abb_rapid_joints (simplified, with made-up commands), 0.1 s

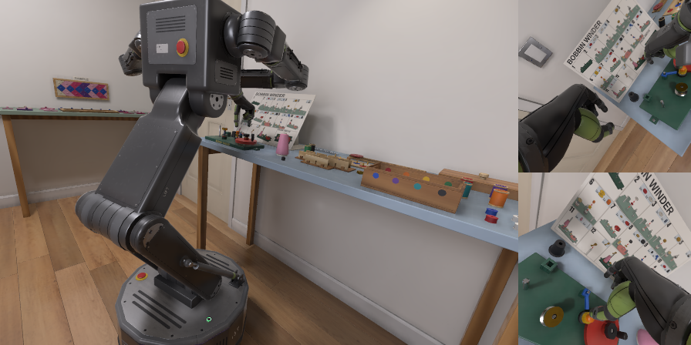R joints 78 6 -97 110 43 -107 112, 399 34 895, 0 -8 -100, 98 -22 1, 47, tips 15 3 125, 15 86 125, 7 43 74, -10 40 66, -21 39 60. L joints 54 69 -41 117 84 -71 2, 444 263 1014, 1 0 -100, -77 64 -1, 13, tips 15 -27 124, 15 -67 125, 6 -44 74, -10 -41 66, -21 -40 60. Torso joints 425. Base. Camera -595 -603 1005, 85 45 -28, 49 -87 9
T_ROB_R: MoveAbsJ [77.8,6.1,-97.1,110.0,43.1,-106.6,112.3], v10, fine, tool0;
T_ROB_R: g_MoveTo 46.7;
T_ROB_R: Set_thumb [15.0,2.9,124.5];
T_ROB_R: Set_index [15.4,85.8,125.4];
T_ROB_R: Set_middle [6.6,43.4,73.6];
T_ROB_R: Set_ring [-9.7,40.2,65.9];
T_ROB_R: Set_little [-21.3,38.7,59.6];
T_ROB_L: MoveAbsJ [53.9,69.2,-41.5,117.4,83.6,-70.8,2.3], v10, fine, tool0;
T_ROB_L: g_MoveTo 12.8;
T_ROB_L: Set_thumb [14.9,-27.5,123.8];
T_ROB_L: Set_index [15.2,-66.8,125.4];
T_ROB_L: Set_middle [6.1,-43.7,73.8];
T_ROB_L: Set_ring [-9.6,-40.6,66.3];
T_ROB_L: Set_little [-20.9,-39.5,59.8];
Set_torso [424.6];
Set_base [0.0,0.0,0.0];

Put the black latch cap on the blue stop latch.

T_ROB_R: MoveAbsJ [82.6,17.8,-97.5,120.2,43.4,-98.7,103.4], v500, fine, tool0;
T_ROB_R: g_MoveTo 30.5;
T_ROB_R: Set_thumb [15.0,14.9,124.5];
T_ROB_R: Set_index [15.4,73.8,125.4];
T_ROB_R: Set_middle [6.6,43.4,73.7];
T_ROB_R: Set_ring [-9.8,40.4,65.5];
T_ROB_R: Set_little [-21.1,38.7,59.6];
T_ROB_L: MoveAbsJ [54.0,69.1,-41.5,117.5,83.5,-70.9,2.4], v10, fine, tool0;
T_ROB_L: g_MoveTo 12.5;
T_ROB_L: Set_index [15.3,-66.7,125.4];
T_ROB_L: Set_middle [6.0,-43.9,73.9];
T_ROB_L: Set_ring [-9.6,-40.7,65.9];
T_ROB_L: Set_little [-21.3,-39.3,59.2];
Set_base [-0.1,-0.1,0.0];
